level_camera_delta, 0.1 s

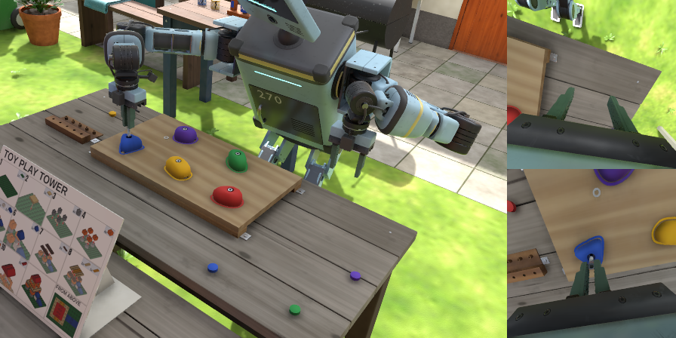R -308 760 1378, 0 100 0, 81 0 -58, 11. L 321 729 1172, 0 100 0, 86 0 -51, 62. Base. Camera 1684, 5 54 84, 100 -9 0

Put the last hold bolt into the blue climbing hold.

R500520500500500500497 L500500500 B500500500
